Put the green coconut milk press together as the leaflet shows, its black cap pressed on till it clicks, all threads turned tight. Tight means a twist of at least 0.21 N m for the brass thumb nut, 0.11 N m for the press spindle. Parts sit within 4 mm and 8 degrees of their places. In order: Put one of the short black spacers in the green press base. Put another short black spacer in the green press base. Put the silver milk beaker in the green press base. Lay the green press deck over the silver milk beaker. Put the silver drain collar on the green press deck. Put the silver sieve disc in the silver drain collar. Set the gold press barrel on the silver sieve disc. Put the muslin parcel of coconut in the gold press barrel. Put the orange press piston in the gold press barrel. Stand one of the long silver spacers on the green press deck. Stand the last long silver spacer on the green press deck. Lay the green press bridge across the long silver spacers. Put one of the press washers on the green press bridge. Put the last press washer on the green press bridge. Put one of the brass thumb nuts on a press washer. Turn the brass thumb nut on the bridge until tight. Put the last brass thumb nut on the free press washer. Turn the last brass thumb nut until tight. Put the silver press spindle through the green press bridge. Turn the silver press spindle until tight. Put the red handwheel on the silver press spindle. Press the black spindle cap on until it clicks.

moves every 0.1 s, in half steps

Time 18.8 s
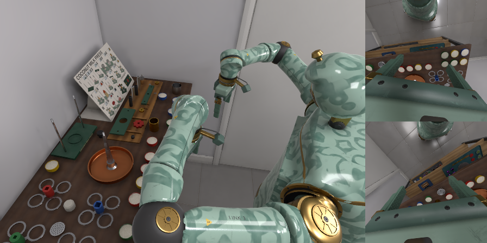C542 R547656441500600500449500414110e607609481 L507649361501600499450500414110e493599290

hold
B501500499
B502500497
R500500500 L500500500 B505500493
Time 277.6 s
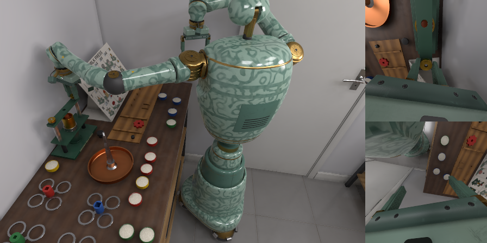C542 R519633521501600500403501474110e585577550 L378670473502600499416502554029e441625439

L503498500503598500500
L503498500500564500500
hold
hold
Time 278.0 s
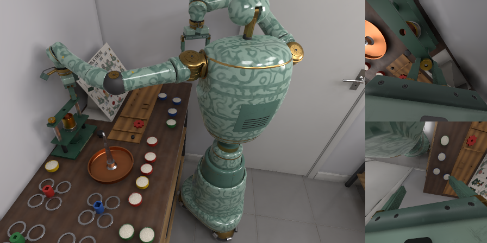C542 R519633521501600500403501474110e585577550 L378670473501600499450502587029e441626439

hold
L503498500500500500510
L503498500500500500508
hold
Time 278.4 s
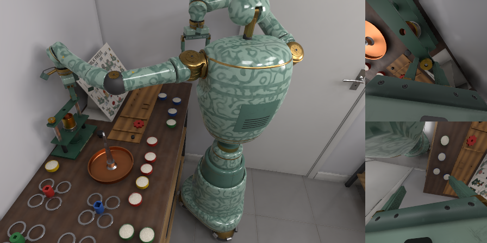C542 R519633521501600500403501474110e585577550 L379670473501600499450501587037e441626439

hold
L501500498500476500500e500504503
L501500498500434500500
L502500501500404500500
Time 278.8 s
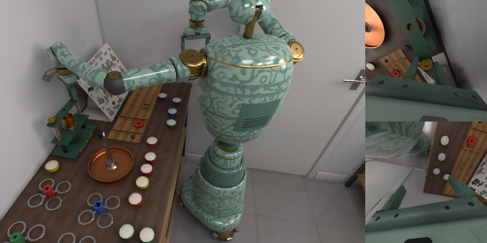C542 R519633521501600500403501474110e585576550 L379670473501600499426502567037e441626439

L501500498500394500500
L499498502500394500500e502498501
L500498500500394500500
L502498501500392500500
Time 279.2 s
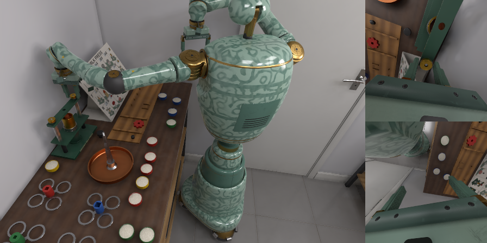C542 R519633521501600500403501474110e585577550 L379670473501600500400501495037e441625438

L501498498500392500500
L500498500500394500500
L500500500500394500500e500498497
L502500501500394500500
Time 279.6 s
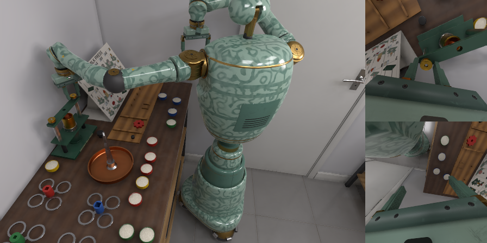C542 R519633521501600500403501474110e585577550 L379670473501600500433501426037e441623438

L501498498500394500500
L501498498500394500500
L500498500500394500500
L502500501500394500500e501496498
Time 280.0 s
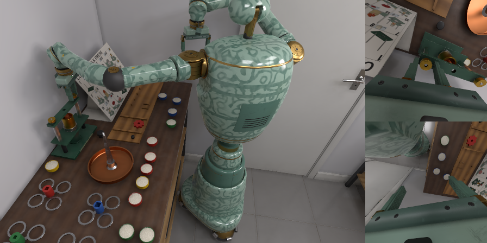C542 R519633521501600500403501474110e585577550 L379670473500600500495500400037e441621437

L502500501500394500500
L501498498500394500500
L501498498500394500500
L500500500502394501500e497496500
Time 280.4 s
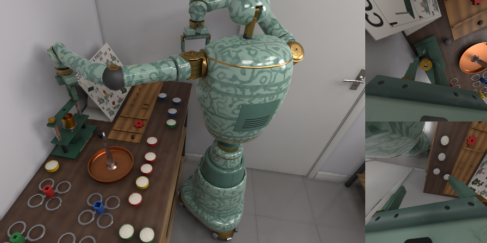C542 R519633521501600500403501474110e585577550 L379670473500600499574499433037e441619437

L500500500502394501500
L500498500500416500500
L501498498500458500500
hold
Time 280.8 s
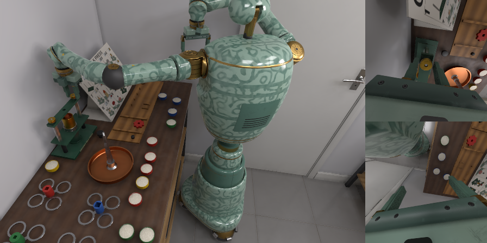C542 R519633521501600500403501474110e585577550 L378670473500600499597500475037e441618437

L503498500500500500500
hold
L500500500
hold
hold
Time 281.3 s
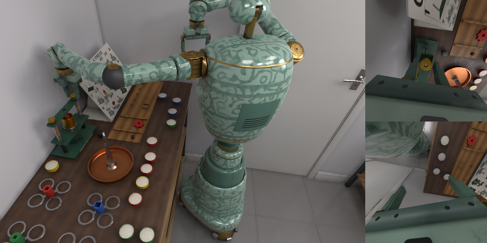C542 R519633521501600500403501474110e585576550 L378670473500600499597500474037e441618437

L500498500500544500479
L500498500500588500500e500512500
L500498500502604501500
L500498500502606501500
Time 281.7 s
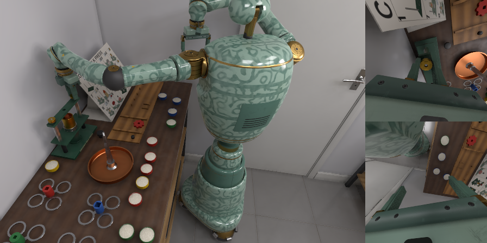C542 R519633521501600500403501474110e585576550 L378670473500600500579500438029e441620437

L500498500500606500500
L500498500500606500500e498514503
L502498501502606501500
L502498501502608501500
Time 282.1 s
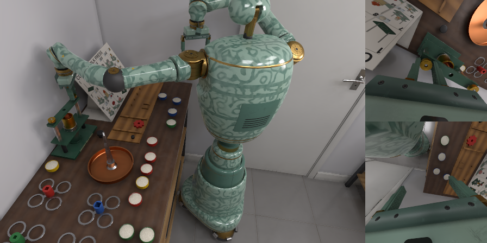C542 R519633521501600500403501474110e585577550 L379670473500600500502500400029e441622437

L502498501502608501500
L502498501500606500500
L502498501500606500500e499510502
L503498500502606501500
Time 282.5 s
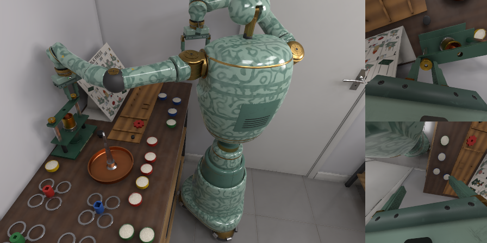C542 R519633521501600500403501474110e585577550 L379670473501600500431501428029e441623438

L503498500502606501500
L503498500500606500500
Re502500501 L503498500500608500500e497510508
L503498500500608500500
